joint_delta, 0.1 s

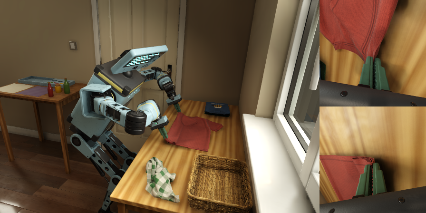R joints 124 37 -99 136 56 -89 11, 440 -124 821, 47 0 -88, -88 -1 -47, 4. L joints 122 79 -98 140 57 -71 157, 441 319 818, 47 -1 -88, -88 0 -47, 3. Torso joints 312. Base. Camera 710 -1340 1508, -23 90 -37, 97 26 3

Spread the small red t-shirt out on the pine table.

R489499496508499499509496 L490503495507495497504497
